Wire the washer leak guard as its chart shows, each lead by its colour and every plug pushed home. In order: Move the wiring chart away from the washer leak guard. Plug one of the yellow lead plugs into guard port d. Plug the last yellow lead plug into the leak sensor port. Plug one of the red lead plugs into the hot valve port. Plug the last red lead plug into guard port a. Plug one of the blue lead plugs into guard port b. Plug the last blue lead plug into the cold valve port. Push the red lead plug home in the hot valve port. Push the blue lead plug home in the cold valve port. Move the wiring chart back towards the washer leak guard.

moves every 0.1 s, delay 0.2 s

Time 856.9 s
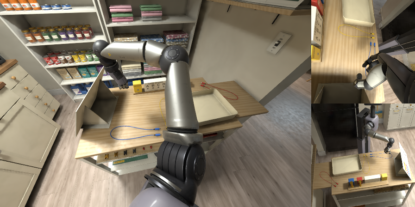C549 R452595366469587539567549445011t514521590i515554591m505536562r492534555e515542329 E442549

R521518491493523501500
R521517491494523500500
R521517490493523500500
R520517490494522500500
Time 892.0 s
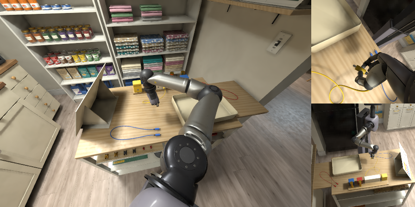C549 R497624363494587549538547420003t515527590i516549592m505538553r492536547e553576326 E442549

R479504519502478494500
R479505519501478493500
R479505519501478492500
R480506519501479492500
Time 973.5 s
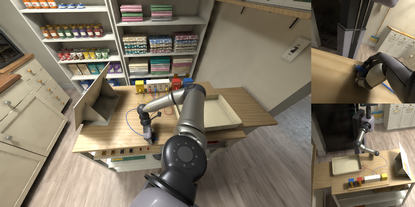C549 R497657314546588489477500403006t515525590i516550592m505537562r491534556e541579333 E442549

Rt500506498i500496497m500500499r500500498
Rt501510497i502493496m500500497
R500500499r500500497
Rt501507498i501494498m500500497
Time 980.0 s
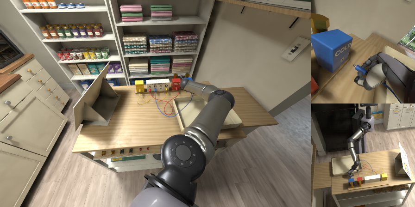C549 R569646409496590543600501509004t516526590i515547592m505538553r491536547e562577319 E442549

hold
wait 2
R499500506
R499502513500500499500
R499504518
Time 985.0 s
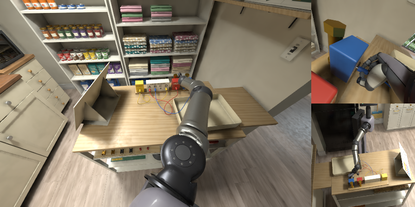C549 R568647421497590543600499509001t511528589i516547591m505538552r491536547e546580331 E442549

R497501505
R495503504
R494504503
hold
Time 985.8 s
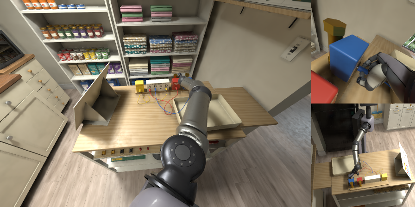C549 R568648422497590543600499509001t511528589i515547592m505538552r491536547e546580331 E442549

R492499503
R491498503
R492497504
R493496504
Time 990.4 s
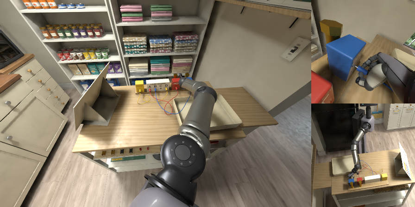C549 R568648420495588547600500509003t513526590i515547593m505538553r491536547e550579328 E442549

Rt503513494i502488492
R497499501t504519490i504482487r500500501
R497499502t504521488i504480485
R496497503t504520489
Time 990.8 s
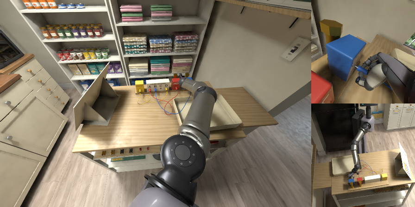C549 R568648420495588547600500509002t513528589i516547592m505538553r491536547e550579328 E442549

R496496503r500500499
R496497503m500500499
R496499504
R496501504
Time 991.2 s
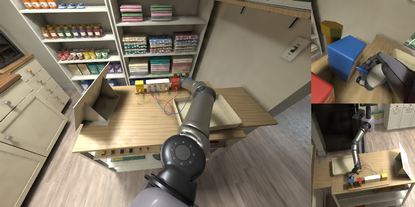C549 R568647421496588547600500509001t512528589i516547592m505538553r491536547e549579329 E442549

R494502503
R493501503
R493499503
R494498503
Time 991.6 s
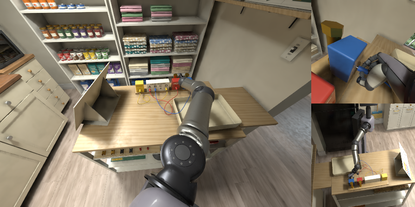C549 R568648422496588547600500509001t511529589i516547592m505538552r491536547e548580330 E442549

R495498503
hold
hold
R494499503500502500500
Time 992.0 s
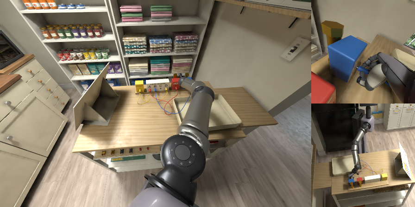C549 R568648422496588547600500509001t511529589i516547592m505538552r491536547e548580330 E442549

R493499503500504500500
R493498503500505500500
R492498503500505500500
R492498503500506500500
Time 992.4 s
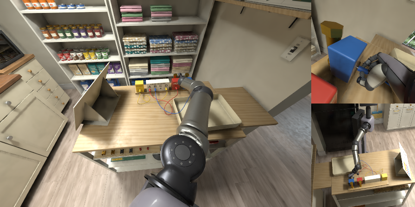C549 R568648422498588547600500505001t511529589i516547592m505538552r491536547e546580330 E442549

R492498503500505500500
R493499503500503500500
R493500503
hold
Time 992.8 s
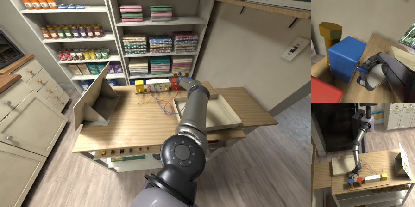C549 R567647422501588547600500498001t511529589i515547593m505538552r491536547e543580332 E442549

R494499503
hold
hold
hold
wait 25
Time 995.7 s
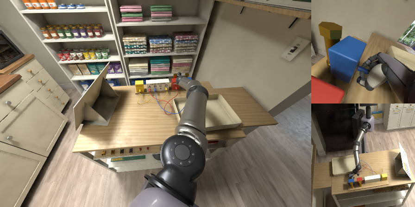C549 R567647422501588547600500498001t511529589i515547593m505538552r491536547e543581332 E442549

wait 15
R494498503500500500500
R494497504500501500500
R495498504
R495500504500501500500
R494501503500501500500
hold
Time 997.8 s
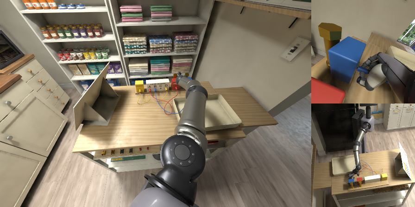C549 R567647422502588547600500496001t511529589i515547593m505538552r491536547e541581332 E442549

R493500502500501501500
R493498503
R493497503
R494497503
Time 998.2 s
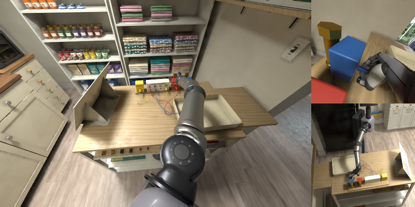C549 R567648422503588547600500494001t511529589i515547593m505538552r491536547e540581333 E442549

R495498503
R496499503
R495500502
R494501502
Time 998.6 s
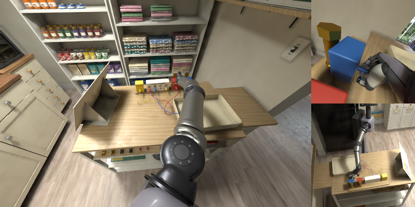C549 R567647423503588547600500494001t511529589i515547593m505538552r491536547e539582333 E442549

R494500502
R493499502
R494497502
R495497503
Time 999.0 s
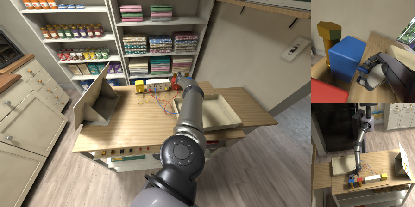C549 R567648423503588547600500494001t512529589i515547593m505538552r491536547e539582333 E442549

hold
R495499502
Rt506519489i505479483
hold
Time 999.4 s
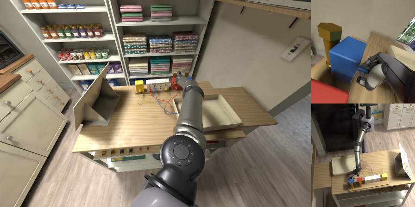C549 R567647423503588547600500494001t512529589i515547593m505538552r491536547e539582333 E442549

hold
R495499502
R495500502
R496500503
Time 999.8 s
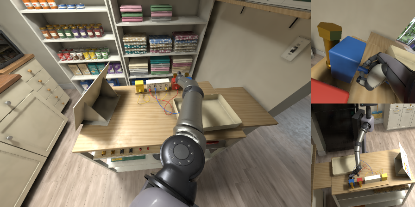C549 R567647423503588547600500494001t512529589i515547593m505538552r491536547e539582333 E442549

hold
hold
R497499503
hold
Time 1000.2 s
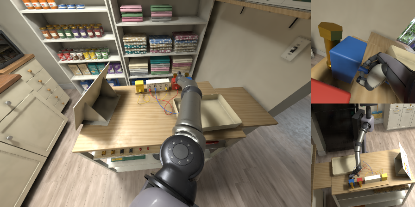C549 R567648424503588547600500494001t512529589i515547593m505538552r491536547e538583334 E442549

R496500502
R495500502
hold
R495499502
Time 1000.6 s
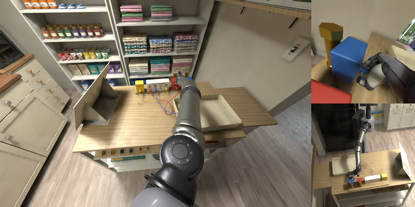C549 R567648424503588547600500494001t512529589i515547592m505538552r491536547e537583334 E442549

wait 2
R496499500
R497499498
R497499496
R497499495
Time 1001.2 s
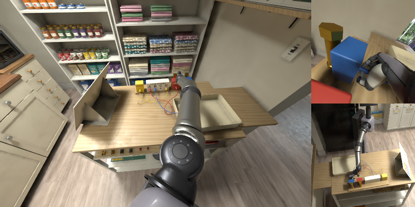C549 R567648424502588547600500494001t512529589i515547592m505538552r491536547e538583334 E442549

R497498495
R498498495
hold
hold
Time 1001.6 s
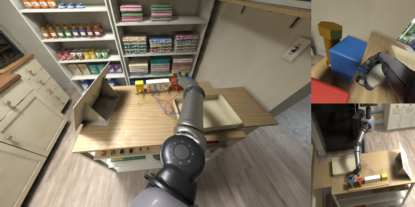C549 R567648422502588547600500494001t514529589i515547592m505538552r491536547e540581332 E442549

hold
R499497497
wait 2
R499498497
Rt503519490i504480486m500500501r500500501
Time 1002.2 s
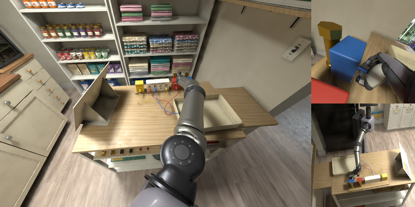C549 R567648422502588547600500494001t514529589i515547592m505538552r491536546e541581332 E442549

Rt502511495i502489492m500499504r500499503
Rt501499501i500503498m500500505r500498507
Rt501494501i499509498m500498507r500499506
Rt501493501i498509498m500499506r500499506
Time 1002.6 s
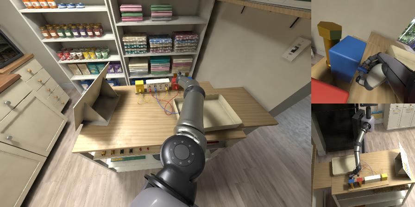C549 R567648422502588547600500494002t514528590i517549593m505537556r492534550e540581332 E442549

Rt500493501i498508499m500500505r500500505
Rt500498500i499503500r500500505
Ri500500501
hold
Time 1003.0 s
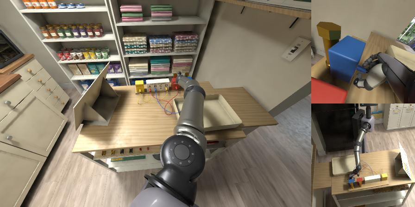C549 R567647422502588547600500494014t514521591i514558591m505536562r492534556e541581332 E442549

hold
R499496498r500501500
R499489496r500500499
R497482494
R493474492r500500498
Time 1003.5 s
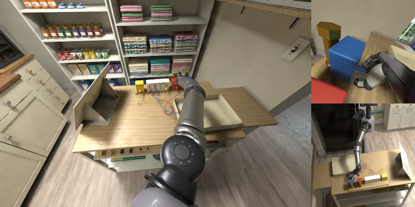C549 R567647422502588547600500494012t514522590i515557592m505537562r492534558e541581332 E442549

R484473491500499500500
R470479491500498500500r500500499
R458487492499497499500
R450494493499496499500
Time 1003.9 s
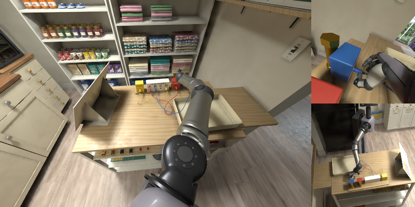C549 R564639420502588547600500495012t514522590i515557592m505537563r492534556e550578328 E442549

R452501494499496500500
R462510497
R475518500
R488521503500499500500
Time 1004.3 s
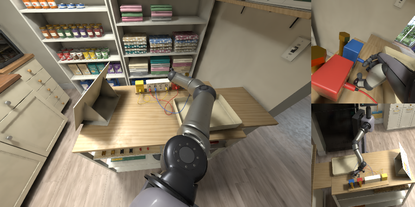C549 R548637418500589546600500499012t514522590i515557592m505537563r492534556e548578329 E442549

R495520503
R499516502
R500511500
hold
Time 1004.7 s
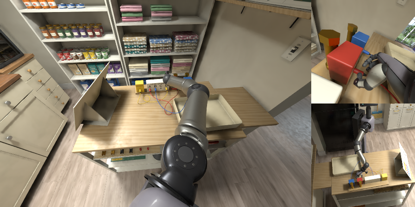C549 R543644419500589546600500500012t514522590i515557592m505537563r492534556e543579331 E442549

R500501499
hold
hold
hold
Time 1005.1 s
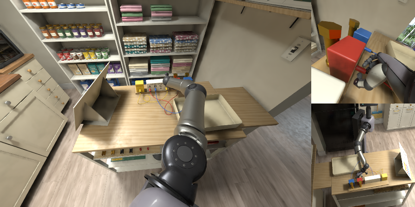C549 R543647419500589546600500501012t514522590i515557592m505537563r492534555e541579332 E442549

hold
hold
hold
hold
